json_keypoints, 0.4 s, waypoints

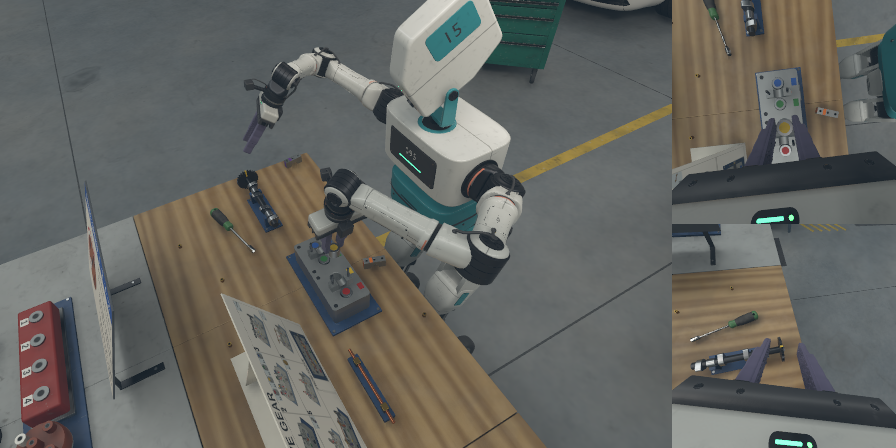R 484 -399 192, 53 -20 -82, -34 -94 0, 50. L 453 98 177, 0 -27 -96, -100 -1 0, 30. Base. Camera 760 743 1025, -30 -61 -73, -87 49 -5
{"right": {"points": [420.0, -375.9, 290.2, 496.2, -366.7, 191.6, 472.1, -432.3, 191.6]}, "left": {"points": [452.7, 130.2, 292.5, 427.9, 97.7, 177.0, 477.8, 98.1, 176.9]}, "base": [0.0, 0.0, 0.000]}

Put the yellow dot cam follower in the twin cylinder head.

{"right": {"points": [420.2, -376.1, 290.4, 496.4, -366.8, 191.7, 472.2, -432.4, 191.7]}, "left": {"points": [462.2, 145.9, 249.0, 452.1, 114.9, 133.1, 472.1, 114.5, 133.2]}}
